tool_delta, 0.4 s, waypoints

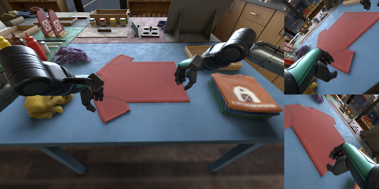R 163 312 363, 1 100 1, -45 0 89, 23, tips 15 29 123, 21 66 124, 4 68 125, -12 70 122, -28 72 109. L -155 307 263, 0 100 -1, -15 -1 -99, 33, tips 15 -23 124, 21 -71 126, 4 -71 125, -12 -73 122, -27 -75 109. Base. Head 0 30. Camera 379, 0 71 70, 100 0 0

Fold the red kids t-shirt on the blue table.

R483485527500500490507t499495501i500504500m500501500r500500500l500501500 L523495536501500504502t500502500i500499500m500500500r500501500l500500500 E499500
